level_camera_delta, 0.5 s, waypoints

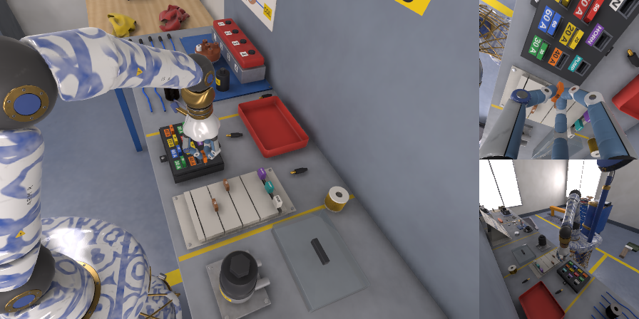R -67 575 487, 2 100 0, 93 -2 37, 2, tips 0 -11 145, 5 7 143, -4 7 144. Camera 677, 4 77 63, 100 -5 0

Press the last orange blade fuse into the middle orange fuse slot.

R475522530501499500553t500540465i461474447m539473444
